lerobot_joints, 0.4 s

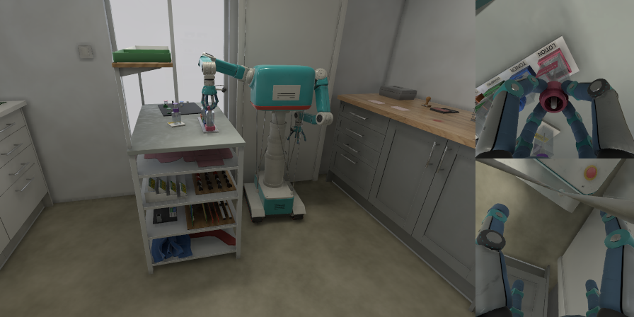R joints -34 7 -26 122 -6 -87 28, 130 -214 579, -1 0 -100, 98 -21 -1, 126, tips 0 -73 123, 72 0 123, 0 72 123, -72 0 123. L joints 87 132 98 73 70 86 16, -392 534 991, 0 0 -100, -93 -37 0, 26, tips 0 20 122, 21 0 122, 0 -20 122, -19 0 122. Torso joints 390. Base. Camera -1876 575 1356, 90 -13 -42, -13 -99 2
{"right_j1.pos": -33.7, "right_j2.pos": 7.1, "right_j3.pos": -25.8, "right_j4.pos": 121.6, "right_j5.pos": -6.2, "right_j6.pos": -86.6, "right_j7.pos": 28.3, "right_grip.pos": 100, "right_thumb_x.pos": 0.0, "right_thumb_y.pos": -72.6, "right_thumb_z.pos": 123.2, "right_index_x.pos": 72.4, "right_index_y.pos": 0.0, "right_index_z.pos": 123.3, "right_middle_x.pos": 0.0, "right_middle_y.pos": 72.4, "right_middle_z.pos": 123.3, "right_ring_x.pos": -72.4, "right_ring_y.pos": 0.0, "right_ring_z.pos": 123.3, "left_j1.pos": 87.3, "left_j2.pos": 131.8, "left_j3.pos": 97.6, "left_j4.pos": 73.0, "left_j5.pos": 70.0, "left_j6.pos": 85.9, "left_j7.pos": 16.1, "left_grip.pos": 21, "left_thumb_x.pos": 0.0, "left_thumb_y.pos": 19.7, "left_thumb_z.pos": 121.7, "left_index_x.pos": 20.9, "left_index_y.pos": 0.0, "left_index_z.pos": 122.2, "left_middle_x.pos": 0.0, "left_middle_y.pos": -20.0, "left_middle_z.pos": 121.8, "left_ring_x.pos": -18.8, "left_ring_y.pos": 0.0, "left_ring_z.pos": 122.4, "t1.pos": 390.1, "forward.pos": 0.0, "left.pos": 0.0, "turn_left.pos": 0.0}

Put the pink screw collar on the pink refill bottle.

{"right_j1.pos": -33.7, "right_j2.pos": 7.1, "right_j3.pos": -25.9, "right_j4.pos": 121.6, "right_j5.pos": -6.2, "right_j6.pos": -86.5, "right_j7.pos": 28.3, "right_grip.pos": 100, "right_thumb_x.pos": 0.0, "right_thumb_y.pos": -72.5, "right_thumb_z.pos": 123.2, "right_index_x.pos": 72.3, "right_index_y.pos": 0.0, "right_index_z.pos": 123.3, "right_middle_x.pos": 0.0, "right_middle_y.pos": 72.3, "right_middle_z.pos": 123.3, "right_ring_x.pos": -72.3, "right_ring_y.pos": 0.0, "right_ring_z.pos": 123.3, "left_j1.pos": 85.9, "left_j2.pos": 131.9, "left_j3.pos": 100.1, "left_j4.pos": 73.0, "left_j5.pos": 68.9, "left_j6.pos": 85.2, "left_j7.pos": -38.5, "left_grip.pos": 9, "left_thumb_x.pos": 0.0, "left_thumb_y.pos": 4.7, "left_thumb_z.pos": 113.9, "left_index_x.pos": -2.6, "left_index_y.pos": 0.0, "left_index_z.pos": 108.7, "left_middle_x.pos": 0.0, "left_middle_y.pos": 2.4, "left_middle_z.pos": 109.4, "left_ring_x.pos": 5.3, "left_ring_y.pos": 0.0, "left_ring_z.pos": 108.5, "t1.pos": 390.0, "forward.pos": 0.0, "left.pos": 0.0, "turn_left.pos": 0.0}
